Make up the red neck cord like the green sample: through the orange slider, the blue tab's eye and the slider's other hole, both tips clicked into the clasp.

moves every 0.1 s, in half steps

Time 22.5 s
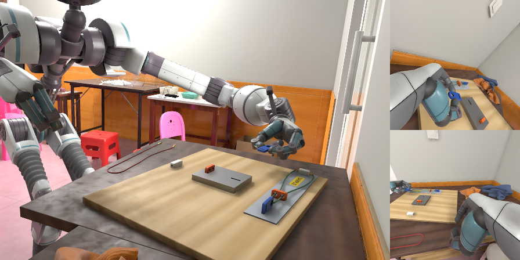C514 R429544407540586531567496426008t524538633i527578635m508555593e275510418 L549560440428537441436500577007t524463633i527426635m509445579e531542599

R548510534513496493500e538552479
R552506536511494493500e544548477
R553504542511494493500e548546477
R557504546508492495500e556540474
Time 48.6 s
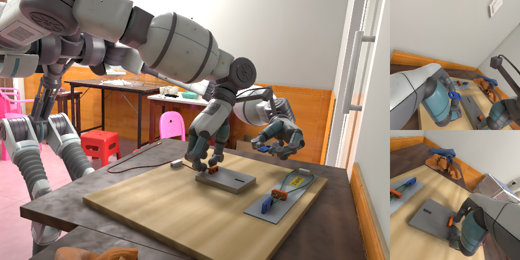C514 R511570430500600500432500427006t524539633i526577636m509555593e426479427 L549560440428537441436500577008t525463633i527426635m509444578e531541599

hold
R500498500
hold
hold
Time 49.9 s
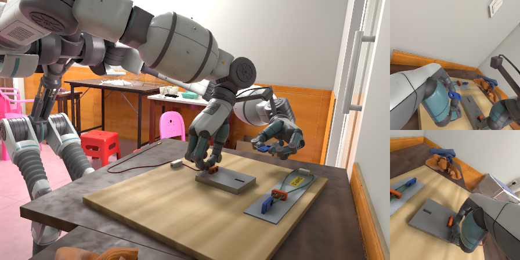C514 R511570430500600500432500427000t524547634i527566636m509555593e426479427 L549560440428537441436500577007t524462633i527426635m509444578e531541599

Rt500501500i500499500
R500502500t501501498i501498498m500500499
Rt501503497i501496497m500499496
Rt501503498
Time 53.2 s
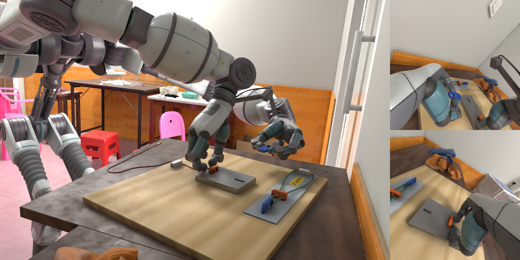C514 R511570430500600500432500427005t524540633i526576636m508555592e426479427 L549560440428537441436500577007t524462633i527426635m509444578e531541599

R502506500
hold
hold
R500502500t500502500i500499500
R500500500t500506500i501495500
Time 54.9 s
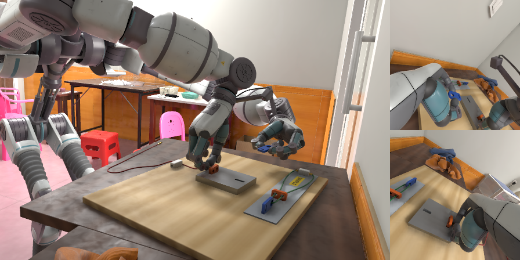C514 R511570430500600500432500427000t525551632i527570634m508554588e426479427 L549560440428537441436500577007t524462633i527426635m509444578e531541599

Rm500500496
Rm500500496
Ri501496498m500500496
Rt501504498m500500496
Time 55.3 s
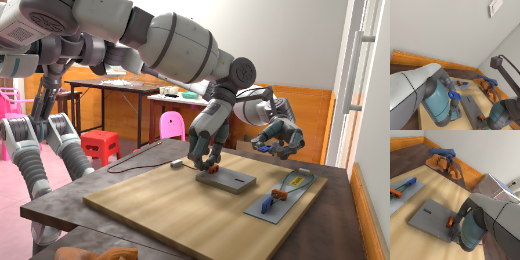C514 R511570430500600500432500427000t524551632i527570635m509554582e426479427 L549560440428537441436500577007t524462633i527426635m509444578e531541599

hold
Rm500501498
hold
Rm500502499
Lt502494498
hold
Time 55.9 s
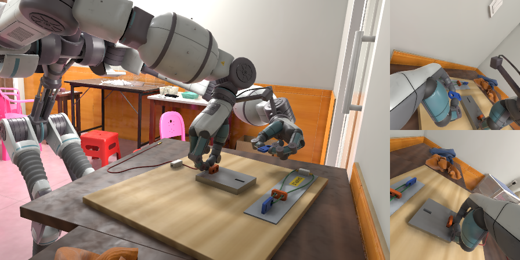C514 R511570430500600500432500427000t525551632i528570635m509556579e426479427 L549560440428537441436500577007t524462633i527426635m509444578e531541599

hold
hold
hold
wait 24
R502500502
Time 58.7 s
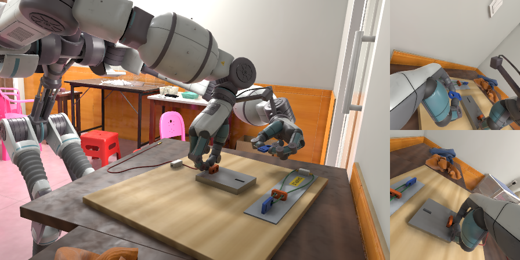C514 R511570430500600500432500427000t525551632i528570635m509556579e426479427 L549560440428537441436500577007t525463633i527426635m509444578e531541599

hold
R504500504
hold
R502502502
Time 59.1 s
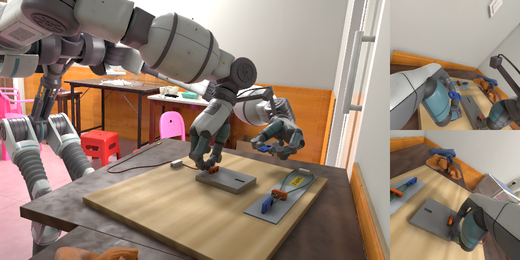C514 R512570430500600500432500427000t525551632i528570635m509556579e426479428 L549560440428537441436500577007t525463633i527426635m509444578e531541599

hold
hold
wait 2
R502500500 Lt500495498
R504500500
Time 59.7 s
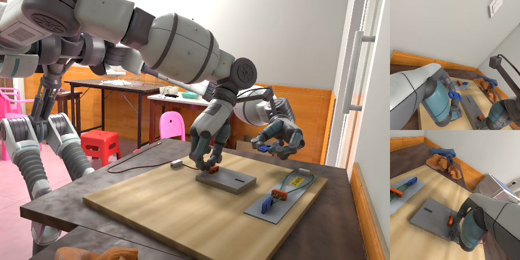C514 R512570430500600500432500427000t525551632i528570635m509556579e426479428 L549560440428537441436500577007t525463633i527426635m509444578e531541599

R504500498
R504500498
hold
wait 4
Rt500502499i500498499
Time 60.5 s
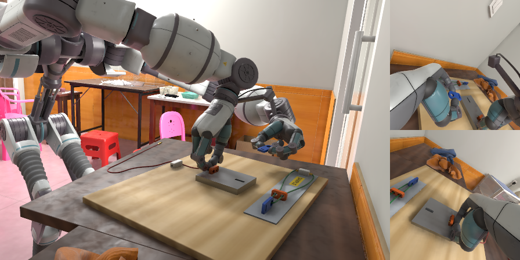C514 R512570430500600500432500427000t525551632i528570635m509556579e427480428 L549560440428537441436500577008t525463633i527426635m509444578e531541599

Rt499500500i500499500
Rt500499500i500501500
hold
Rt500498500i500502500
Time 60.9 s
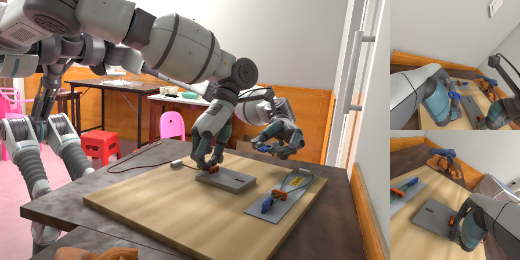C514 R512570430500600500432500427000t524550633i527570635m509556579e427480428 L549560440428537441436500577008t525463633i527426635m509444578e531541599

Rt500494500i499504500m500499504
Rt500491500i499507500m500498508
Rt500490500i499508500m500498509
Ri500504501m500500507
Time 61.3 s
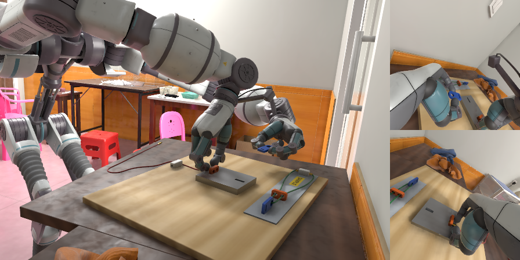C514 R512570430500600500432500427003t524542633i526578635m509554587e427480428 L549560440428537441436500577008t525463633i527426635m509444578e531541599

Rt500496501m500500506
hold
hold
R494500502
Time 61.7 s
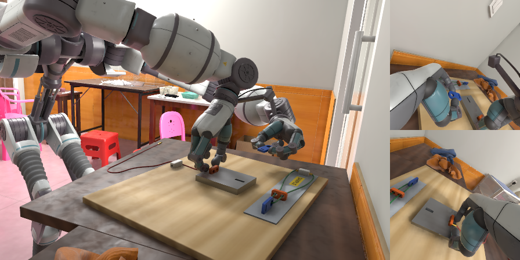C514 R512570430500600500432500427008t524538633i527579636m509554592e427480428 L549560440428537441436500577008t525463633i527426635m509444578e531541599

R484500505498500498500i499500500
R477502508496500496500
R475506510e487492489
R479512513e490494493
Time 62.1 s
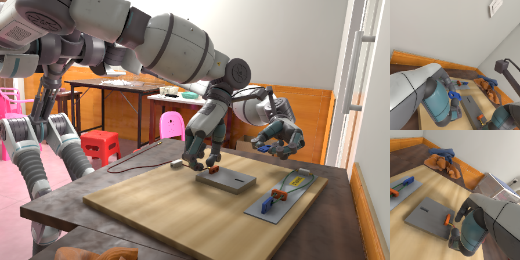C514 R509571432502600499432500427008t524538634i526579636m509554592e424479426 L549560440428537441436500577008t525463633i527426635m509444578e531542599

R483516513
R487514511
hold
hold
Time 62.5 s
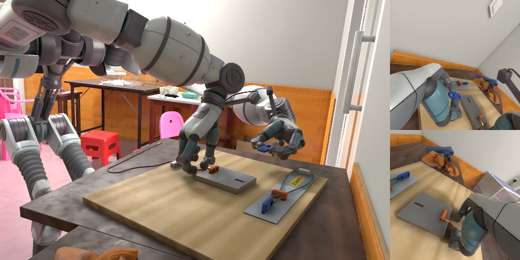C514 R506574434502600498432500427008t524538634i526579636m509554592e423479425 L550560440428537441436500577008t525463633i527426635m509444578e531542599

hold
hold
Rt500502500i500498500
Rt500505500i501495500
Ri501495500
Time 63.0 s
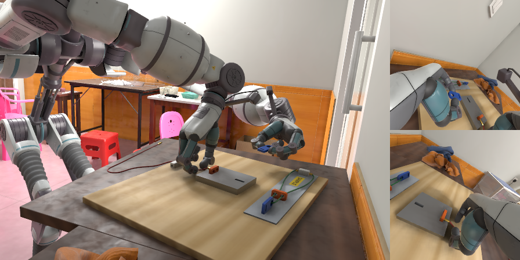C514 R506573434502600499432500427003t524541634i527575636m509554592e423479425 L549560440428537441436500577008t525463633i527426635m509444578e531542599

Rt500504500i501495500
Rt500503500i501495500
Rt500503500i500495500
Rt500503500i500495500
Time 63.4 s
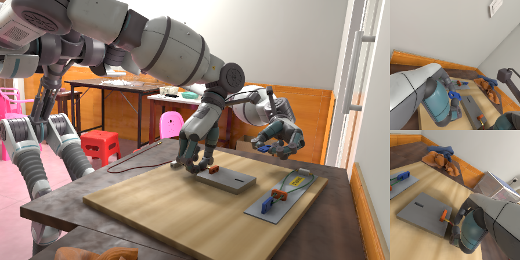C514 R506574434502600499432500427000t524545634i527569636m509554592e423479425 L549560440428537441436500577008t525463633i527426635m509444578e531542599

Rt500504500i500495500
Rt500504500
Rt500505499
Rt500505499i501496498
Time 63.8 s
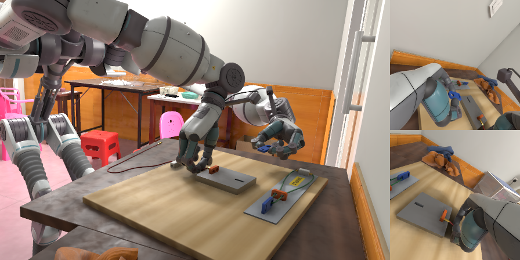C514 R506573434502600499432500427000t524549634i528566636m509554592e423479425 L549560440428537441436500577008t525463633i527426635m509444578e531542599

Rt500505499
Rt500501499i500499499
Rt500502498i500497498
Rt500504497i501494497m500500497
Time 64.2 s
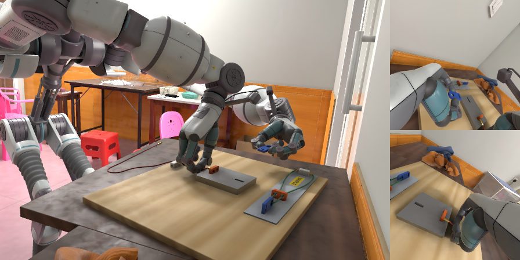C514 R506573434502600499432500427000t524550633i528566636m509554592e423479425 L549560440428537441436500577008t525463633i527426635m509444578e531542599

Rt501506497i502493496m500499496
R500498500m500500496
R502492498m500500496
R504484496i500494496m500500496
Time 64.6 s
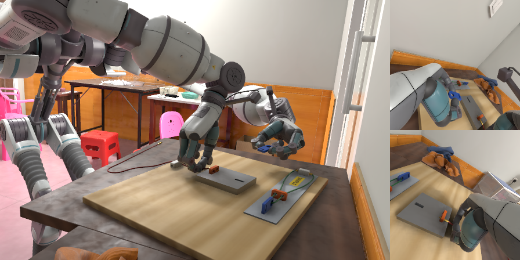C514 R506573433502600499432500427000t525550633i529565636m509554587e423479425 L549560440428537441436500577008t525463633i527426635m509444578e531542599

R506482494m500500496
R508488495m500500496
R511496493m500500496
R511500491m500500496
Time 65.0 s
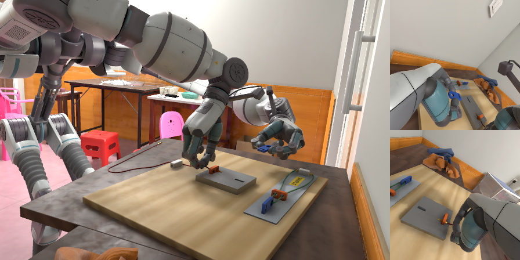C514 R508570432502600499432500427000t524550633i528565636m509554582e423478426 L549560440428537441436500577008t525463633i527426635m509444578e531542599

R511500489m500501497
R511500489
R513500491m500502499
R513500491
